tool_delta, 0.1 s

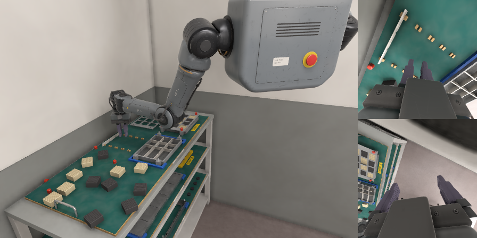R 389 257 1376, 0 100 0, 98 0 18, 94. L -315 590 1123, 0 100 -1, 100 0 2, 20. Base. Camera 656, -1 41 91, 100 3 0

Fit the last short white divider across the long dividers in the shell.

R500500500 L513472500501500518500 B500500500
